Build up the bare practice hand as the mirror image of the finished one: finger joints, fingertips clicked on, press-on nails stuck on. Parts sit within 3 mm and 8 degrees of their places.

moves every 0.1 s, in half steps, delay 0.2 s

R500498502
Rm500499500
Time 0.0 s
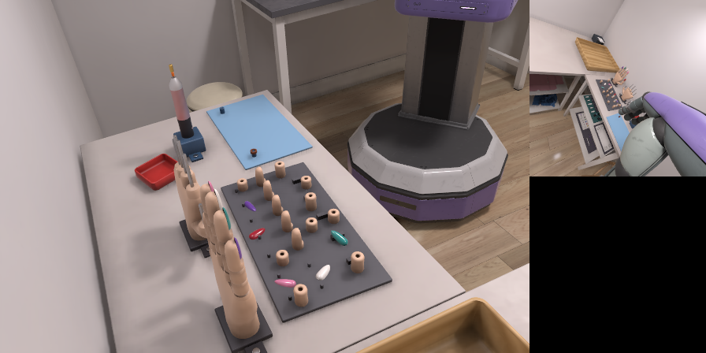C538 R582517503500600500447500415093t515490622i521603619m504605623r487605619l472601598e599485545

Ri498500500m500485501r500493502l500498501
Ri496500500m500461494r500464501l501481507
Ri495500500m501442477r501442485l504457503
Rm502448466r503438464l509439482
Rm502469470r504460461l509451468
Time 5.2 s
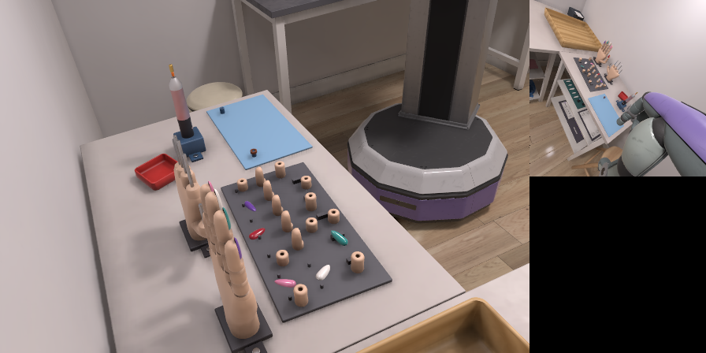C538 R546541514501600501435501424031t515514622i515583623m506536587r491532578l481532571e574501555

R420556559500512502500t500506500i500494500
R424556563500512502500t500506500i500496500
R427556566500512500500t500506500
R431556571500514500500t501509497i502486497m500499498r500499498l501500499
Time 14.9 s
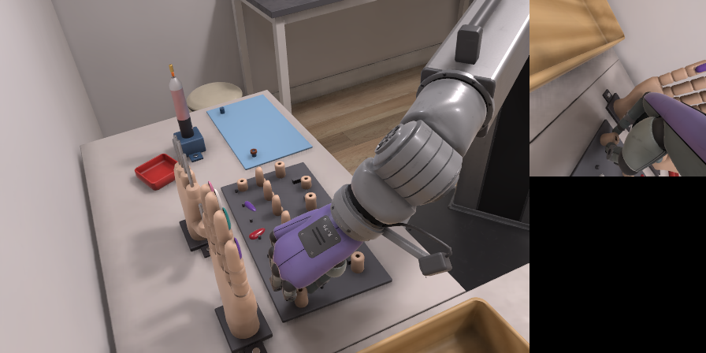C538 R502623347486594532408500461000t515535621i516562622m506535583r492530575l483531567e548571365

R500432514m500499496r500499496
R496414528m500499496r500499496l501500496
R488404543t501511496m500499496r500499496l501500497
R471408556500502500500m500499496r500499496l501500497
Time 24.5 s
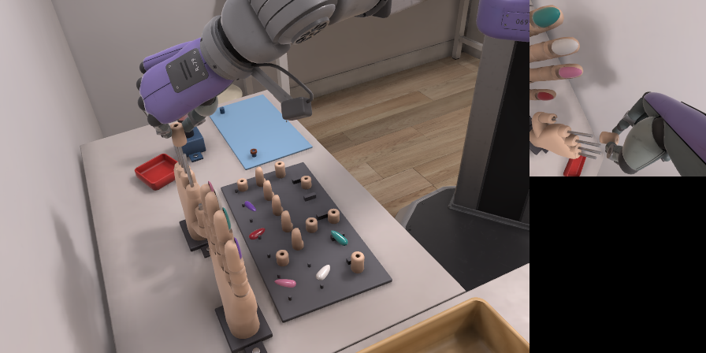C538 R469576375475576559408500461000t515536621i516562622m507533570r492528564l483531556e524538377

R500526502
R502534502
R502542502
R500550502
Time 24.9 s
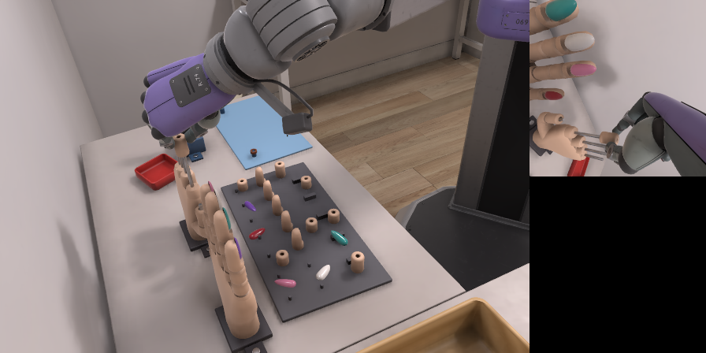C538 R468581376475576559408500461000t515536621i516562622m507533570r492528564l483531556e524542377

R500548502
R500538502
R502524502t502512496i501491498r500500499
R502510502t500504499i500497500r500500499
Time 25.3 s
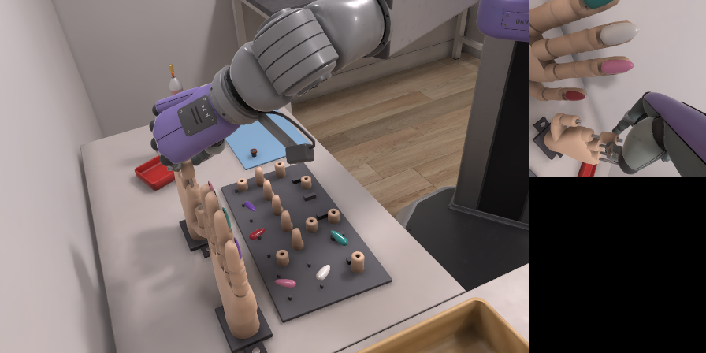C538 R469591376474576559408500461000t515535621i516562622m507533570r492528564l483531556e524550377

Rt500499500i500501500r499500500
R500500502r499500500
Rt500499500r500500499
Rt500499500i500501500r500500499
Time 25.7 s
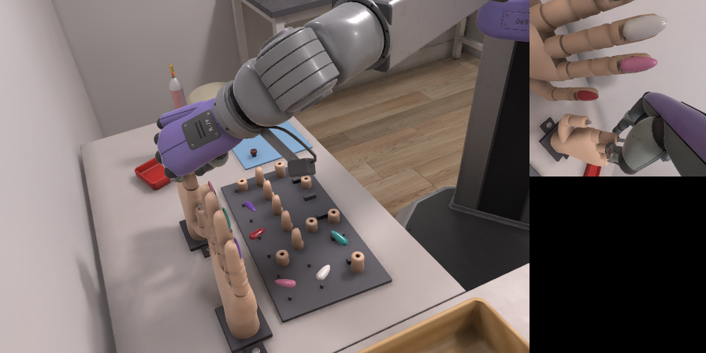C538 R469594376474576559408499461000t515534622i516564622m507533570r492528564l483531556e524553377

Rt500497500i499503501m500500501r500500501l500500501
Rt500494500i499506501m500500503r500500503l500499504
Ri499504500m500501510r500501506l500499507
Ri500502500m500501506l500500506
Rm500502510r499502508l500501508
Rm500502507l500501506
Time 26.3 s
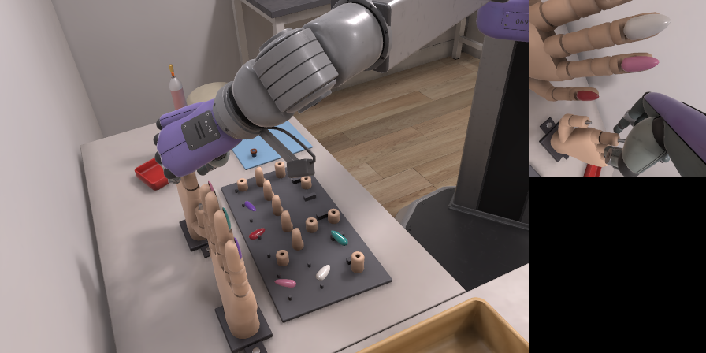C538 R468595376475576559408499461007t515529622i515568623m507533574r492529567l482530560e524553377

Rm500502507r499502506l500501504
Rr500501503l500501502
Rm499501503l500501502
Rr500500501l500501503
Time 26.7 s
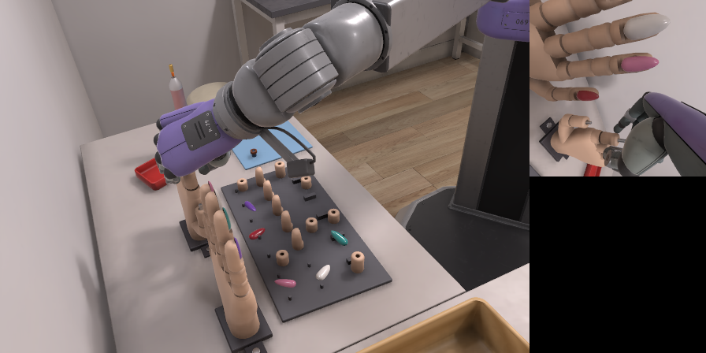C538 R468595376475576559408499461010t515527622i515568623m507535585r491531576l482531567e524553377

R502490502
R502476502
R501458504
R505444507
R515442520500498500500
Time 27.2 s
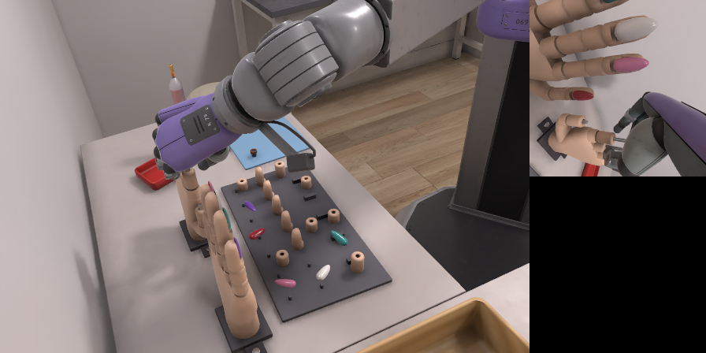C538 R469592376475576559408500461010t515527622i515568623m506536587r491531578l482532570e524552377

R529448537500496500500
R542466555500496500500
R552490571500496500500
R559516580500496498500
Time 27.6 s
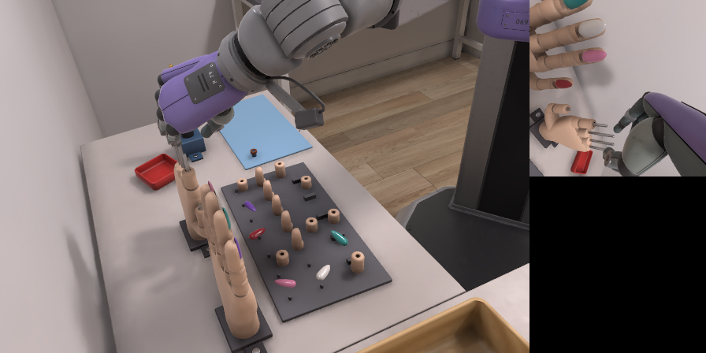C538 R472581381473576559409499459010t515527622i515568623m506536587r491531578l482532570e527543381

R561540580500494498500
R557558575500494500500
R554570571500494500500
R549578564
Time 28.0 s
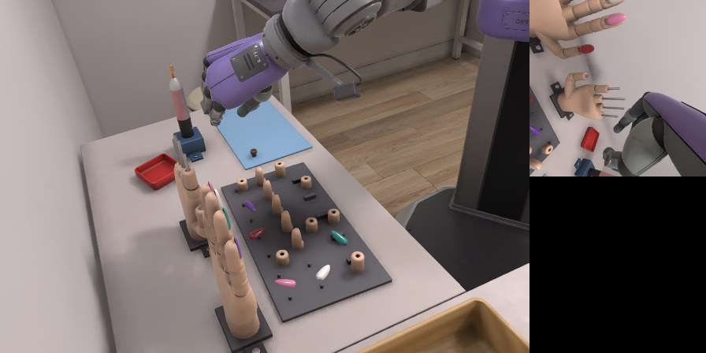C538 R484586396471577558410500456010t515527622i515568623m506536587r491531578l482532570e539545397

R544586559500496498500
R537588550500494498500
R532582541
R524566530500496500500
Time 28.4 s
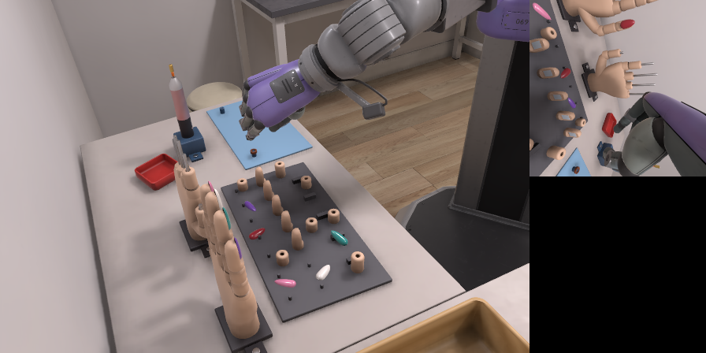C538 R493603409469577557412500452010t515527622i515568623m506536587r491531578l482532570e550558411

R515550518
R506530511
R501512504
hold
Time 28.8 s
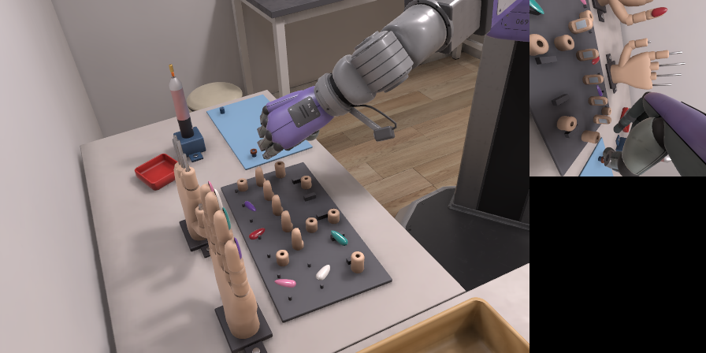C538 R498616414468576556413500450010t515527622i515568623m506536587r491531578l482532570e555570418

hold
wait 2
R502506500498498500500
R502514500t500501500
R500520500t500501500i500499500
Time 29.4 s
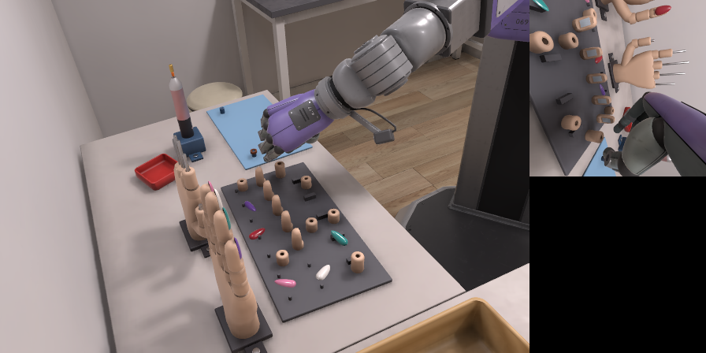C538 R498617414468576556413500450010t515527622i515568623m506536587r491531578l482532570e555571418

R500524500t500505499i500497500m500500499r500500499l501500500
R500522502t500501500i500501500m501500500l500500501
R502518502t500503500i500498500
Rt500503501i500496500l500500501
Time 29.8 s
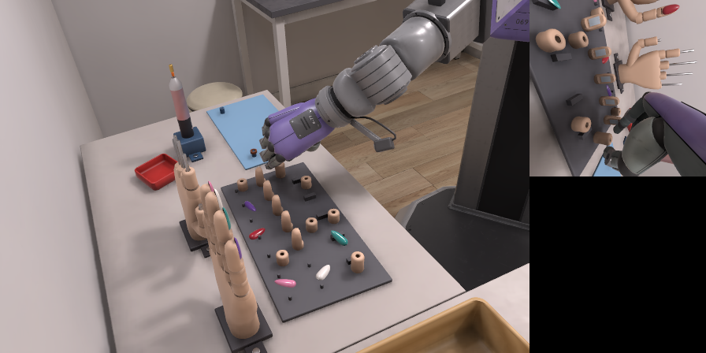C538 R498621414468577555414500449007t515530621i515567623m506536586r491531578l482532570e555574419

R500504500i500494499
Rt500504500i501495499
Rt500505500i501496500
Rt500504498i500499500
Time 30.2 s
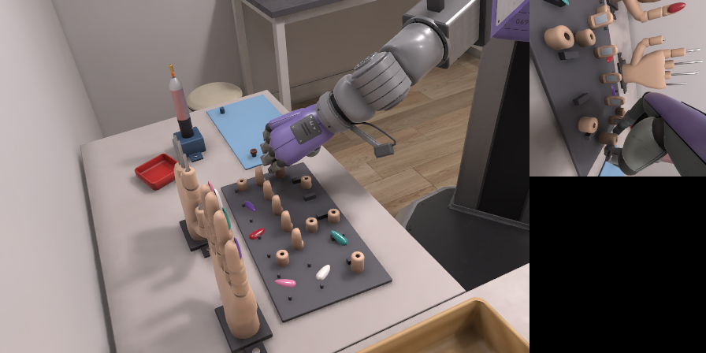C538 R498623414467577555414500449003t515532622i516563622m507536587r491531578l482532570e555576419

Rt501509496i501493498m500499497r500499496l501500498
Rt502514494i502486496m500498496l502499496
Rm500498496r500499496
R500496502t501511496m500498496r500499496l502500496
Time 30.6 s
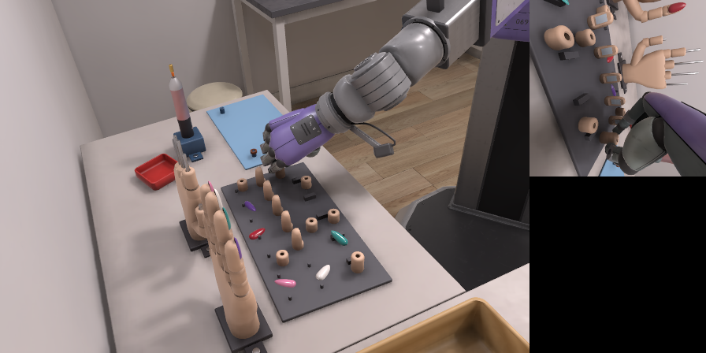C538 R498623414468577555414500449000t515535621i516563622m507536585r491531577l482532569e555576419

R500482500m500498496r500499496l501499496
R500464500500502500500m500498496r500499496l501499496
R501436494t501512496i502487497m500499496r500499496l501499496
R498414490500504500500m500499496r500499496l501500496
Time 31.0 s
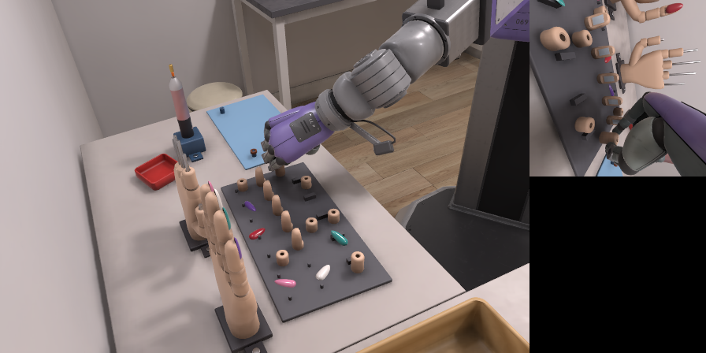C538 R498621414468577555414500450000t515535621i516562622m507533580r492530572l483531563e555575419

R491398476500506500500m500499496r500499496
R481392465500506500500m500499496r500499496l500500498
R469394453502506500500m500500496r500500496l500501498
R457402447502506500500
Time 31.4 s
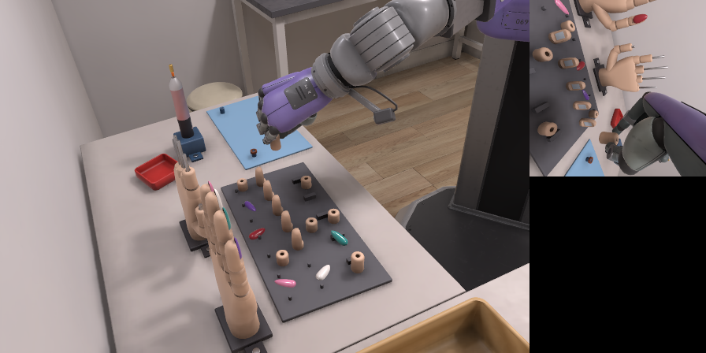C538 R497604411470577556412500452000t515535621i516562622m507532576r492529568l484530559e554562416

R446414441500506500500
R437422436500506500500m500500497r500500497
R427434432502506500500
R423444432502506502500
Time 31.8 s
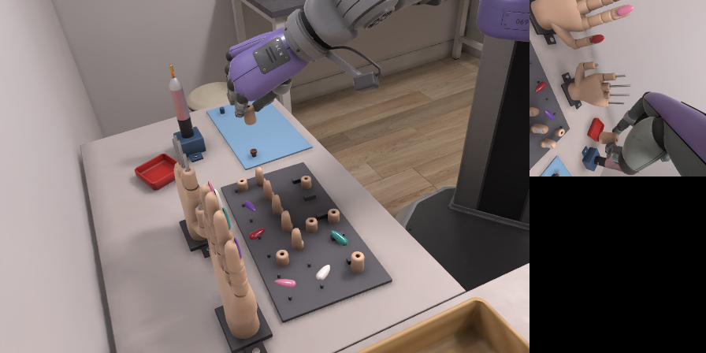C538 R487584399472577557410500456000t515535621i516562622m507532572r492529566l483531557e545546404

R424460438500506502500
R431474447
R447492464500502500500
R467504477500502500500
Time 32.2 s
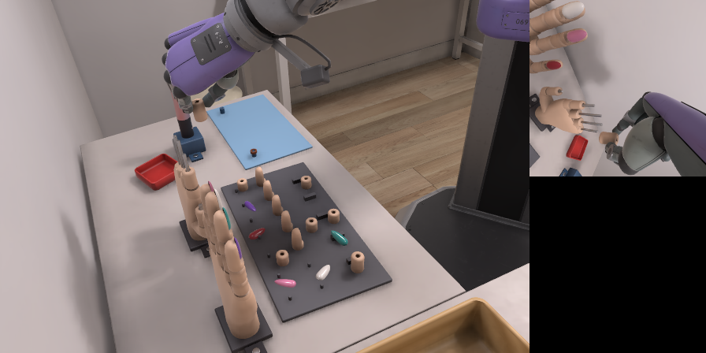C538 R472574386475577559408501460000t515535621i516562622m507532570r492528564l483531556e530536388

R485506490
hold
hold
hold
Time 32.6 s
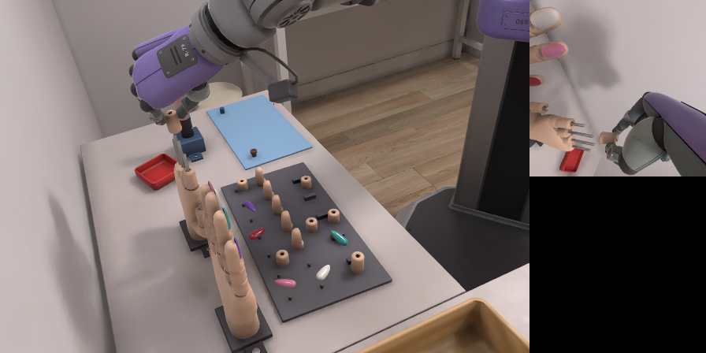C538 R466575381476577560408501462000t515535621i516562622m507532570r492528564l483531556e521536381

R501508504500500502500
R501518506
R499524504
R500524502
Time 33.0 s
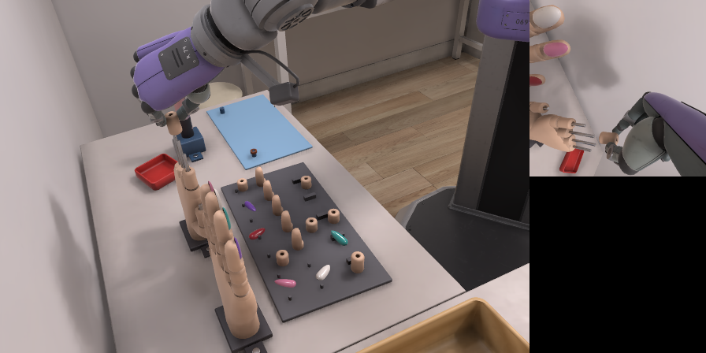C538 R466576381475576560408500461000t515535621i516562622m507532570r492528564l483531556e522536382

R502534502
R502544502
R502548502
R500546502t502511496m500501500
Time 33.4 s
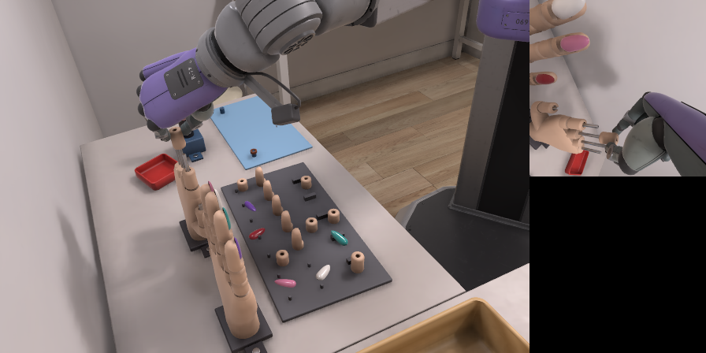C538 R466583381475576560408500461000t515535621i516562622m507532570r492528564l483531556e522542382

R500536502
R502524502t501509497i501490498
R502512502t500503499i500497499m500499500r500500499
Rt499500500i500501500m500499500r500500501
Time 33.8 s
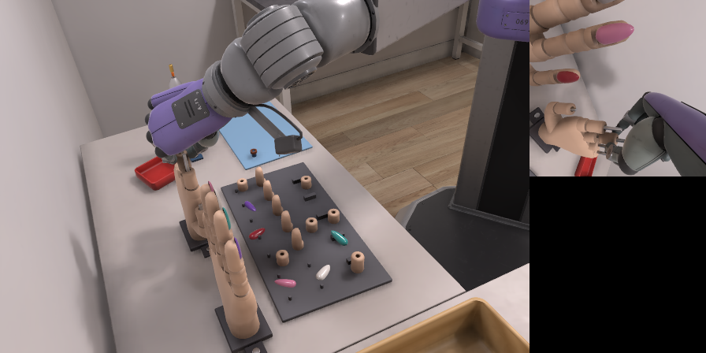C538 R466591381475576560408500461000t516535621i516562622m507533570r492528564l483531556e522550382

Rt499500500r499500500
Rt500500499i500501500r500500499
Rt500499499i500501500r500500499
Rt501497499i500503500
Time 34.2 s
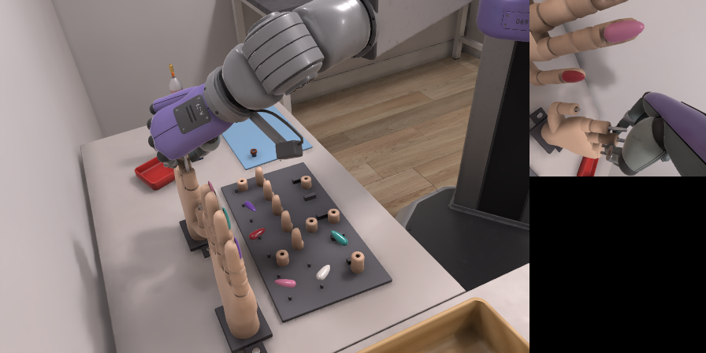C538 R466593382475576559408500461000t515533622i516563622m507532570r492528565l483531557e522551382

Rt500495500i500505500
Ri500504500m500500503r500500502l500500502
Rm500499506r500500505
Rm500502510r499502509l499500507
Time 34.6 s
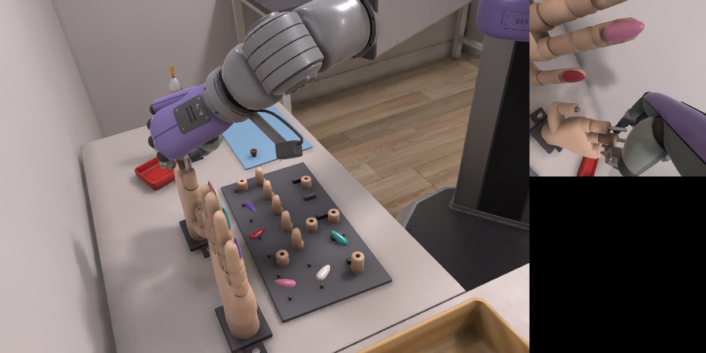C538 R466593382475576559408500461005t515530621i516567623m507532570r492528565l483531557e522551382

Rt500499501m500502507l499501510
Ri499500501m500502505r499502507
Rm499503506l500501507
Rr500501503
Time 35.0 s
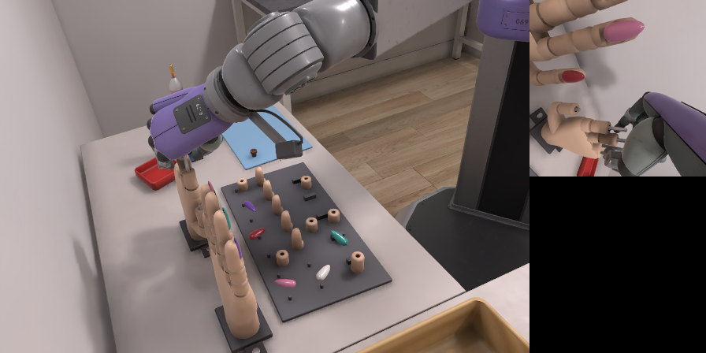C538 R466593382475576559408500461008t515527622i516568623m507533579r491530574l482531565e522551382

Rm499502504
R502490502m500501503
R502476502
R504458501
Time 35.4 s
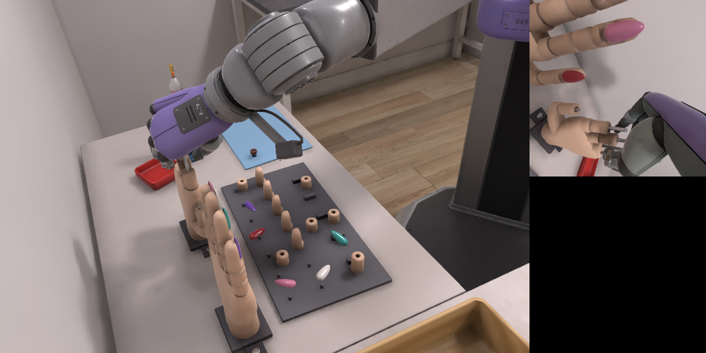C538 R466592382475576559408500461010t515527622i515568623m506536585r491531578l482532569e522551382

R508446499498500500500
R521442493
R543448484496500499500
R567464474494500497500
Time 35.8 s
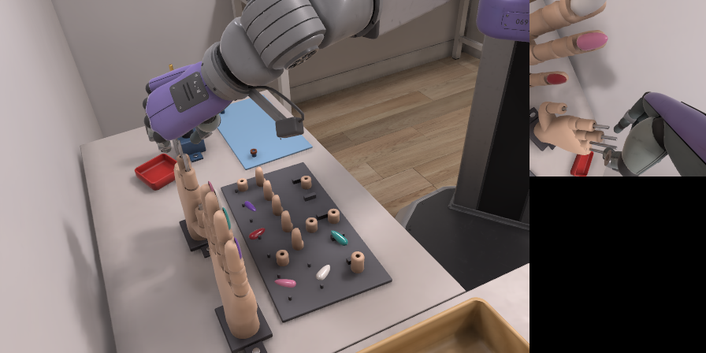C538 R467584381475577559408500461010t515527622i515568623m506536586r491531578l482532570e522545382

R586482466494500497500l500500501
R599504462494500497500
R601522461494500497500
R597540462494500497500
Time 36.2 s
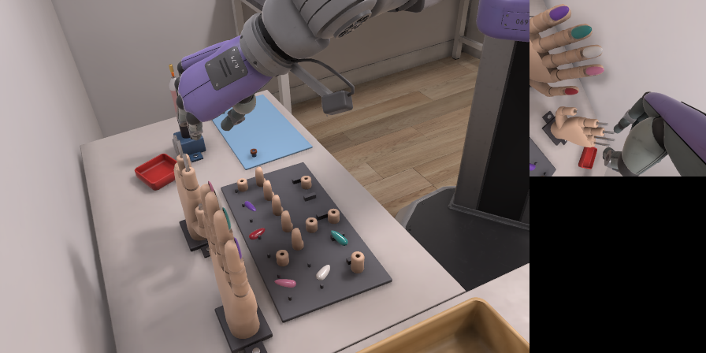C538 R481578375476579556408500461010t515527622i515568623m506536586r491531578l482532570e533538379

R590552465494502497500
R586562468492502497500
R579568469493500495500
R573576471493500495500
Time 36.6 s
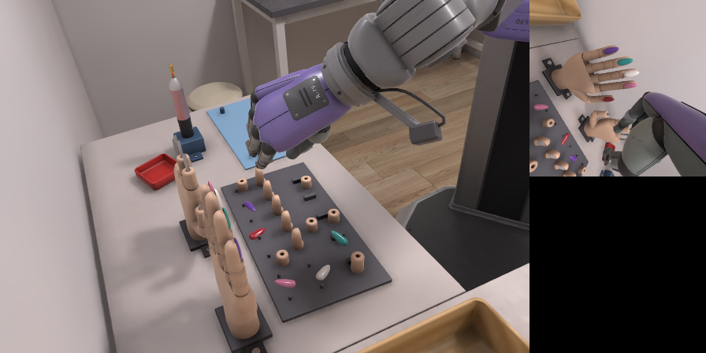C538 R501587367477582553408499462010t515527622i515568623m506536586r491531578l482532570e550544375

R569582472492500497500
R560580477492500497500
R551574481494500497500
R536562487494500497500
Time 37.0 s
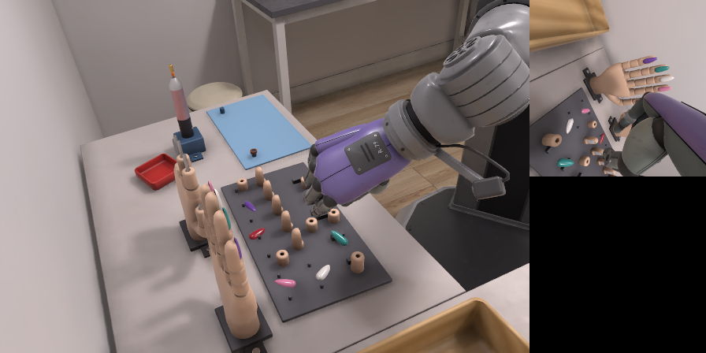C538 R516604361479585549408499461010t515527622i515568623m506536586r491531578l482532570e563556372

R523548493
R510528498
R504512501498500498500
hold
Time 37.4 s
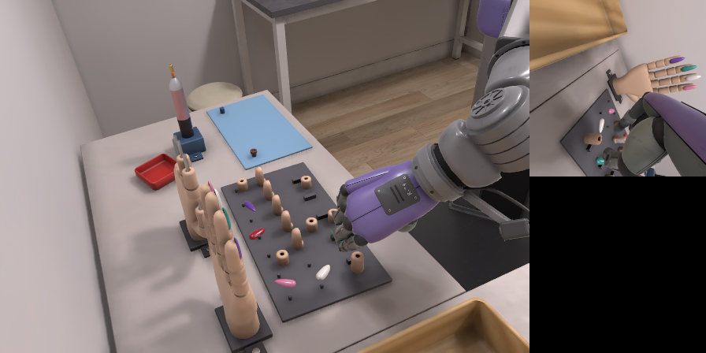C538 R523616358480586547408499461010t515527622i515568623m506536586r491531578l482532570e570567370

hold
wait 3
R498498502
hold
hold
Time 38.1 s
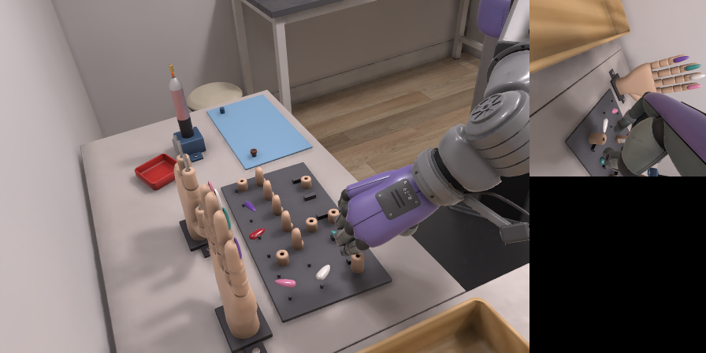C538 R523617358481587546408500461010t515527622i515568623m506536586r491531578l482532570e570568370

hold
R500504502
R499512504t500502500i500498500
R497520504t501505499i501494499r500500499
R500524502t500502500i500497500
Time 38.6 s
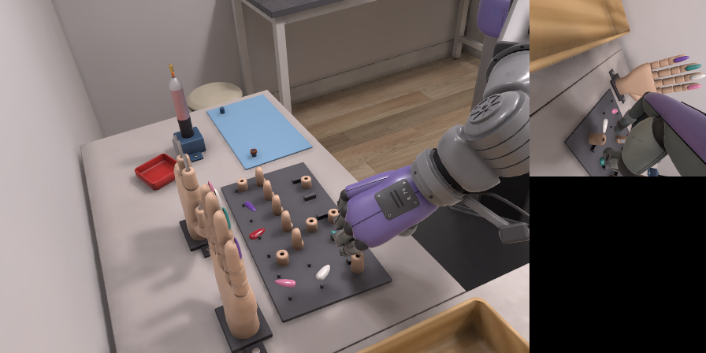C538 R523617358481587546408500461010t515527622i515568623m506536586r491531578l482532570e569568370

R500522502t500504500i501496500
R500516502t500504500i500499500
R500508502i500497500
Rt500504500i501496499
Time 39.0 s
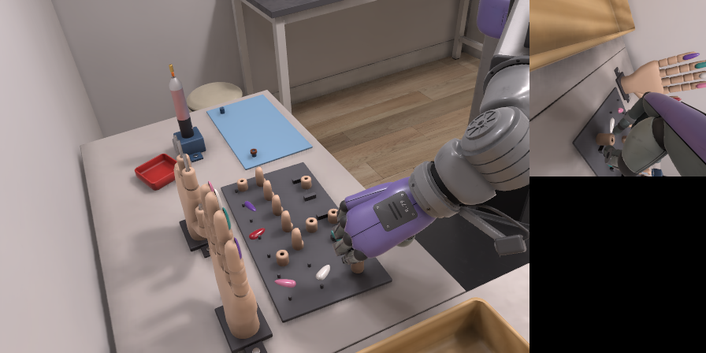C538 R523622358481587546408500461005t515530622i515564623m506536586r491532578l482532570e569572370

Rt500502500i500498500
Rt501507497i501493498m500499498r500499498l501500499
Rt502513495i502487497m500498496r500499496l502499496
Rt501514494i502485496m500498496
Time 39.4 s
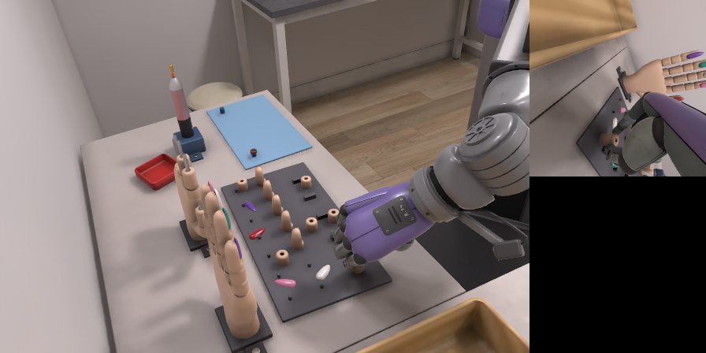C538 R522623358481587546408500461001t515533622i516563622m506536586r491532578l482532570e569573370

Rm500498496r500499496l502499496
R497490504t501514495i502485496m500498496r500499496l502499496
R493476505t502514495m500499496r500499496l501499496
R480458511m500499496r500499496l501499496
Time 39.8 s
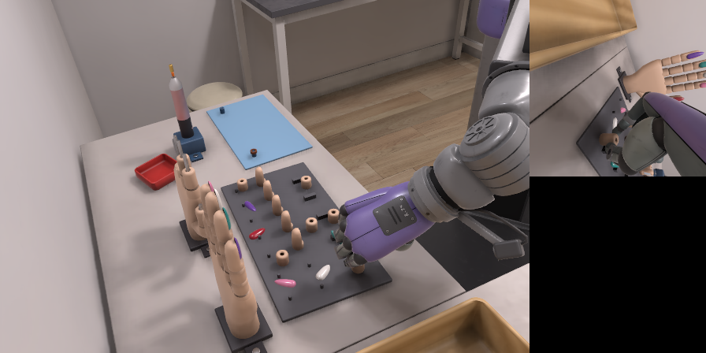C538 R522623358481587546408500461000t515534621i516561622m506534582r491530575l483531566e569573370

R463442519m500499496r500499496
R445430530i502487497m500499496r500499496l500500498
R432424536m501499496r500499496
R423424541
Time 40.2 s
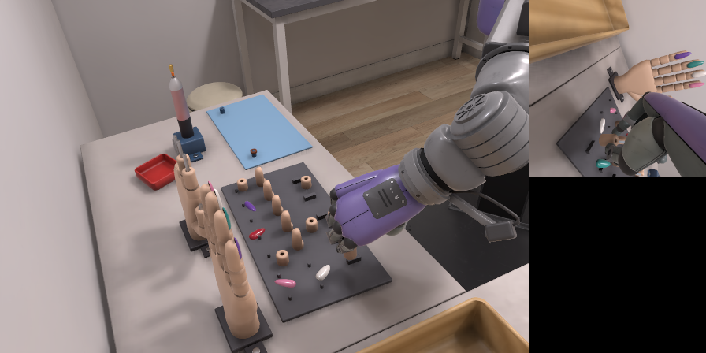C538 R518616360481587546408500461000t515534622i516560622m506532577r492529571l484529561e566567372

R419426542m500500497r500500496l501501499
R417426544
R417428544
R417432544m500501498r500500496l500501499
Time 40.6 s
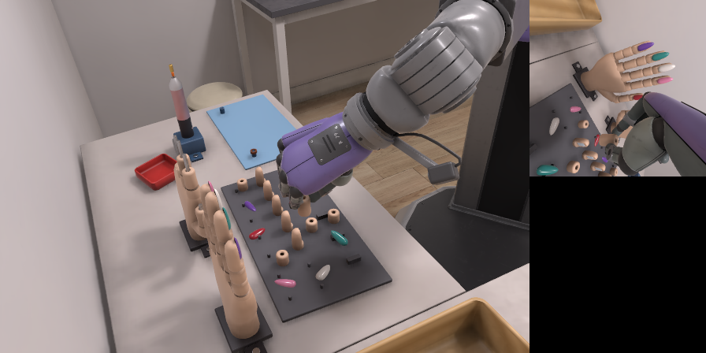C538 R503600368481587546408500461000t515534622i516560622m507532573r492528568l483530559e553554378

R415434544
R412436546
R410438545
R417448544
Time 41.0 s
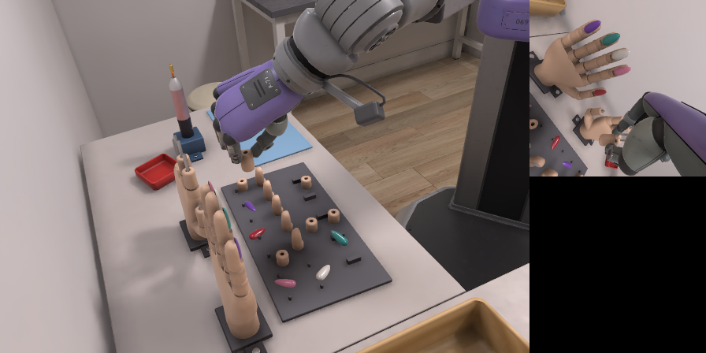C538 R486587376481587546408501461000t515534622i516560622m507532571r492529565l483531556e537542385

R425458539
R445478530
R465494521
R482502511
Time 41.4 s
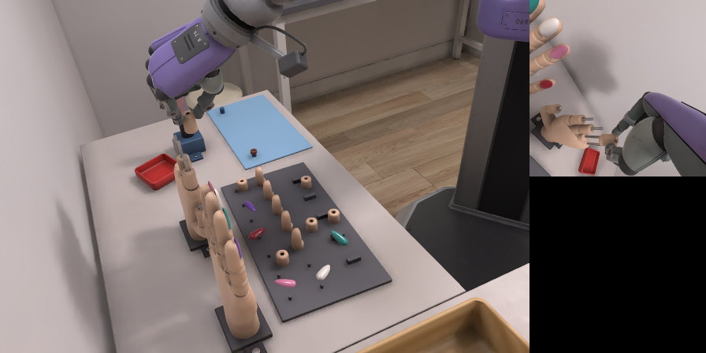C538 R469576384481587546408501461000t515534622i516560622m507533571r492528564l483531556e522533391

R493502505
R500500502
Rt503515494m500500499
hold
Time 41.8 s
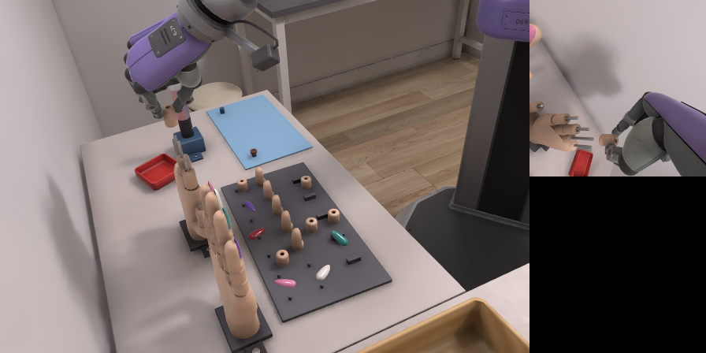C538 R463576387481587546408500461000t515534622i516560622m507533571r492528564l483531556e517533393

hold
hold
hold
R504498501
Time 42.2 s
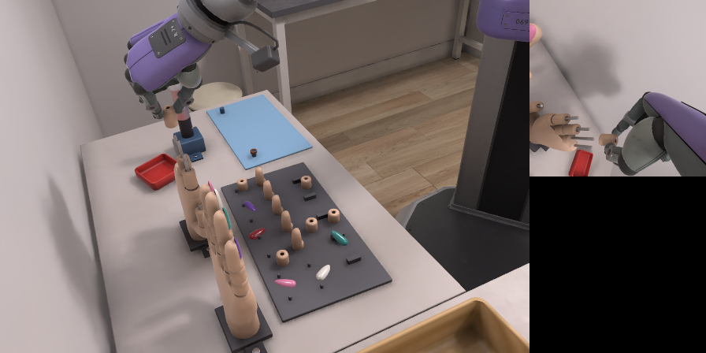C538 R463576387481587546408500461000t516533622i516560622m507533570r492528564l483531556e517533393

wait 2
R500498502
hold
R500500502
R500508502
R497518504
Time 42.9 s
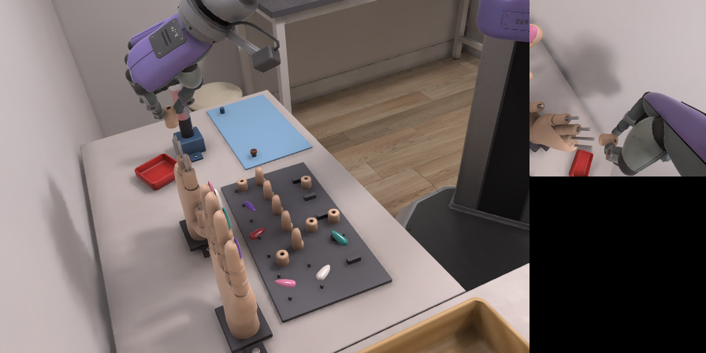C538 R464576387481587546408500461000t516533622i516560622m507533570r492528564l483531556e517533393

R497524504
R499526504
R502532502
R502542502
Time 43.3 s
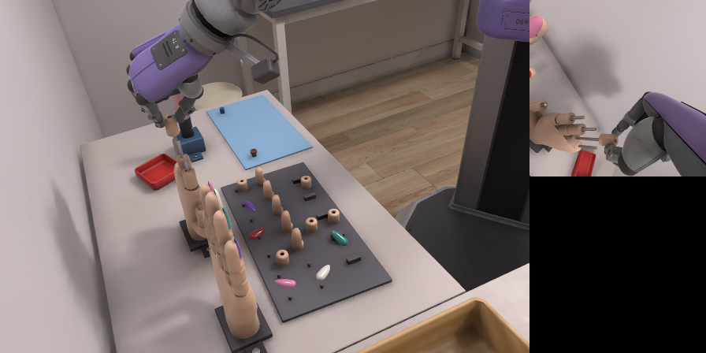C538 R463580387481587546408500461000t516533622i516560622m507533570r492528564l483531556e517536393

R502548502
R500548502
R500536500
R502524500t501512496i501491498
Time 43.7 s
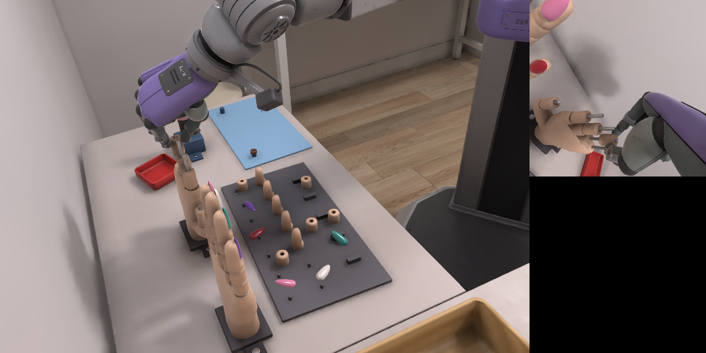C538 R463589387481587546408500461000t516533622i516560622m507533570r492528564l483531556e517543393

R502510502t500504499i500497500r500500499
Rt500499500i500501500r500500501l499500500
Rr499500500l500500499
Ri500501500r500500499l501500500
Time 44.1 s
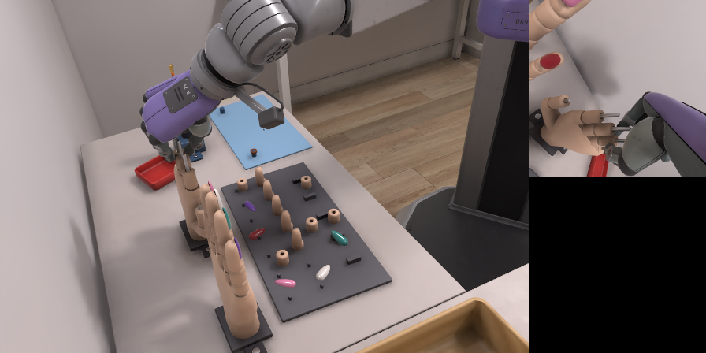C538 R463594387481587546408500461000t516532622i516560622m507533570r492528564l483531556e517548393

Rt500499500i500501500r500500499l501500500
Rt500497500i499503501
Rt500494500i499507501m500500504r500500503l500500502
Rt500495500m500501505r500499505l500500509
Rt500498500i500504500m500502511r499502509l500500507
Ri500501500m500501506l499501509
